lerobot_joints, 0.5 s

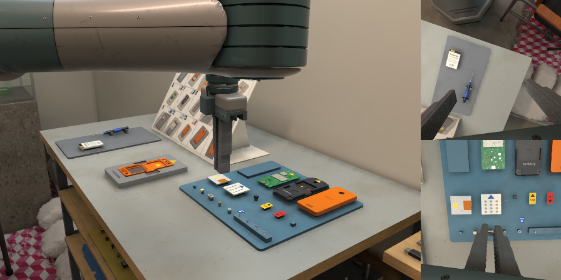R joints 100 77 -106 117 -92 83 -103, 476 -464 84, 0 0 -100, -60 -80 0, 11. L joints 110 34 -97 97 107 -92 62, 612 166 258, 0 0 -100, 0 100 0, 128. Torso joints 709. Base. Camera -183 -810 402, 82 47 -33, 50 -87 0
{"right_j1.pos": 99.5, "right_j2.pos": 77.4, "right_j3.pos": -106.0, "right_j4.pos": 117.4, "right_j5.pos": -91.6, "right_j6.pos": 83.0, "right_j7.pos": -103.3, "right_grip.pos": 9, "left_j1.pos": 109.9, "left_j2.pos": 33.7, "left_j3.pos": -97.4, "left_j4.pos": 96.7, "left_j5.pos": 106.7, "left_j6.pos": -91.9, "left_j7.pos": 62.3, "left_grip.pos": 100, "t1.pos": 709.4, "forward.pos": 0.0, "left.pos": 0.0, "turn_left.pos": 0.0}

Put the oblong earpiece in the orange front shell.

{"right_j1.pos": 97.2, "right_j2.pos": 59.7, "right_j3.pos": -104.2, "right_j4.pos": 116.0, "right_j5.pos": -90.2, "right_j6.pos": 81.0, "right_j7.pos": -93.5, "right_grip.pos": 7, "left_j1.pos": 110.1, "left_j2.pos": 33.7, "left_j3.pos": -97.3, "left_j4.pos": 96.7, "left_j5.pos": 106.8, "left_j6.pos": -92.0, "left_j7.pos": 62.3, "left_grip.pos": 100, "t1.pos": 708.3, "forward.pos": 0.0, "left.pos": 0.0, "turn_left.pos": 0.0}
